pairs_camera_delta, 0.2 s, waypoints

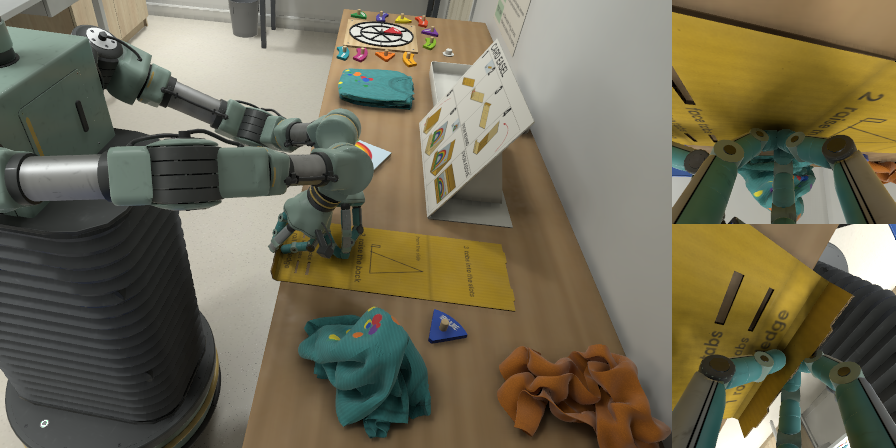R -108 46 952, -53 59 61, -84 -47 -28, 6, tips 0 -7 143, 6 12 147, -6 12 147. L 17 54 961, 5 100 6, 78 -7 62, 0, tips 0 0 143, 2 -9 146, -7 -5 148. Base. Camera 693, 7 -74 -67

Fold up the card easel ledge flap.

R: position x=-11 y=+16 z=+16 rotation rx=+1.2 ry=-7.5 rz=+7.7 grip=-6 thumb thumb_x=+0 thumb_y=+3 thumb_z=+1 index index_x=-6 index_y=-12 index_z=-5 middle middle_x=+6 middle_y=-11 middle_z=-5 | L: position x=-1 y=+13 z=+13 rotation rx=+1.1 ry=-0.6 rz=+0.5 grip=+34 thumb thumb_x=+0 thumb_y=-17 thumb_z=-12 index index_x=-27 index_y=+24 index_z=-26 middle middle_x=+32 middle_y=+19 middle_z=-27 | base forward=+0 left=+0 turn_left=+0.0
